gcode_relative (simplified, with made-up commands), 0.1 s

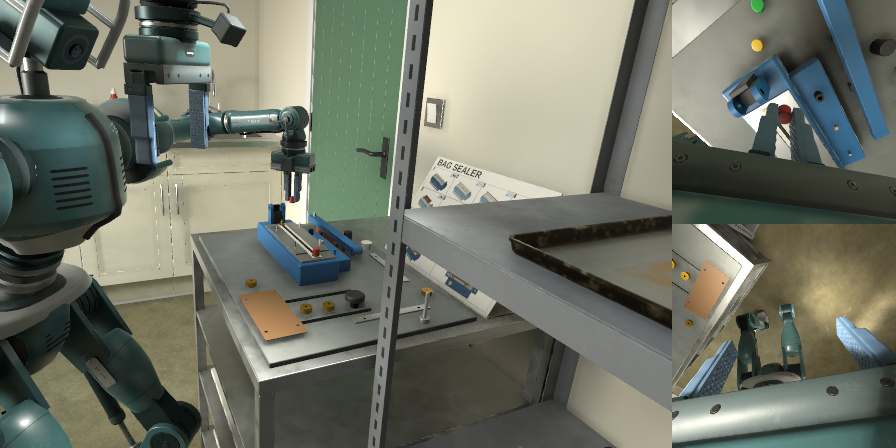R 379 -173 383, 0 0 -100, 0 -100 0, 110. L 333 489 148, 0 0 -100, 99 -13 0, 15. Base. Camera 681 -690 481, -18 93 -31, 98 20 5

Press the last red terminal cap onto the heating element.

T2 G91 G1 X-4.8 Y-9.1 Z-8.5 A0.1 B0.0 C1.9 S0.0
